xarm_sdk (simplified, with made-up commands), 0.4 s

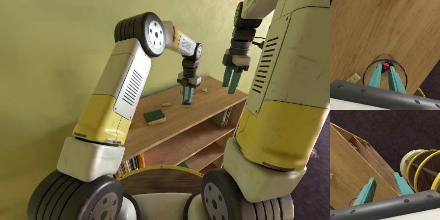R 522 -287 191, 0 0 -100, -100 -6 0, 50. L 662 -144 41, 0 0 -100, -66 -75 0, 20. Camera -48 -4 516, 79 -2 -61, -3 -100 0
right.set_servo_cartesian([522.1, -286.8, 191.3, -180.0, 0.0, -86.7])
right.set_gripper_position(385)
left.set_servo_cartesian([661.5, -144.4, 41.2, 179.9, 0.0, -41.3])
left.set_gripper_position(153)

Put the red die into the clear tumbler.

right.set_servo_cartesian([521.8, -286.8, 191.2, -180.1, -0.1, -86.7])
left.set_servo_cartesian([662.0, -145.2, 109.2, 179.9, 0.0, -41.3])
